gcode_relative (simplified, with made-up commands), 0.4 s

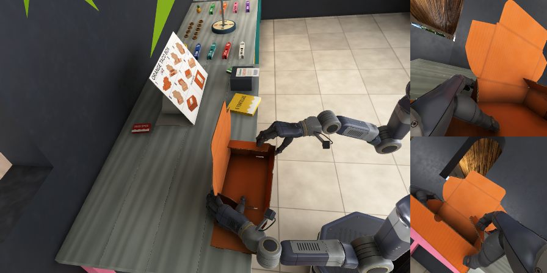R 529 7 80, 60 37 -71, 62 34 71, 72, tips 20 -1 124, 23 88 125, 6 84 125, -10 40 65, -21 39 59. L 603 233 24, 43 -80 -41, -88 -27 -39, 96, tips 29 7 124, 21 -102 125, 4 -107 125, -13 -107 122, -28 -105 102. Base. Camera 354 710 874, 37 -60 -70, -90 -42 -12

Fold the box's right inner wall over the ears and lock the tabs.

T1 G91 G1 X0.4 Y-1.1 Z-9.4 A-9.8 B13.8 C10.7 S51.3
T1 M100 (thumb) -0.4 1.3 -0.3
T1 M100 (index) -0.2 -1.0 -0.5
T1 M100 (middle) -0.5 -1.8 -1.1
T1 M100 (ring) 0.0 1.1 -0.9
T1 M100 (little) -0.9 0.5 -1.1
T2 G91 G1 X0.0 Y0.0 Z0.0 A0.0 B0.0 C0.0 S94.9
T2 M100 (thumb) 4.5 1.4 -0.3
T2 M100 (index) 0.0 -2.3 -0.1
